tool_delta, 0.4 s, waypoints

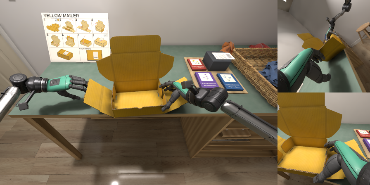R 108 431 371, -63 77 10, 6 -8 100, 96, tips 15 -16 121, 23 109 123, 3 113 122, -13 106 122, -28 103 103. L -263 433 390, 54 81 22, -82 56 -8, 55, tips 15 -11 125, 21 -82 125, 4 -82 125, -12 -83 122, -28 -85 110. Base. Head 0 41. Camera 1318, 0 73 68, 100 0 0

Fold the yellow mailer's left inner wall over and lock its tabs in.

R500500501500500500500t500501500i499501499m501497501r500500500l500502499 L500454497498499499501t500500500i500500500m500500500r500500500
